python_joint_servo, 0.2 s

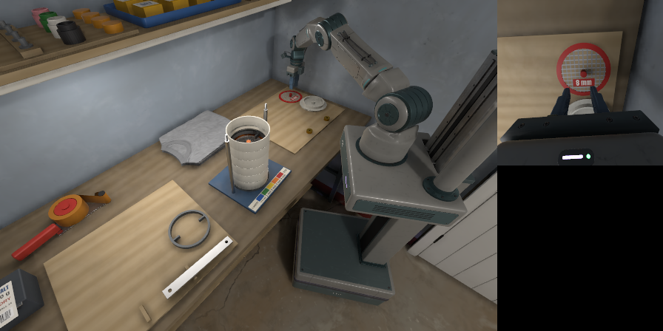R joints 51 68 -21 55 22 61 -43, 396 -590 92, 0 1 -100, -47 -88 -1, 38. Torso joints 595. Base. Camera 368 668 736, 17 -67 -73, -98 -21 -3
arm.servo_j([0.896, 1.182, -0.364, 0.962, 0.391, 1.070, -0.747])
arm.gripper.move(0.038)
torso.move(0.595)
base.move(0.000, 0.000, 0.000)

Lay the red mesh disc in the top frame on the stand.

arm.servo_j([0.923, 1.286, -0.349, 0.805, 0.381, 1.104, -0.759])
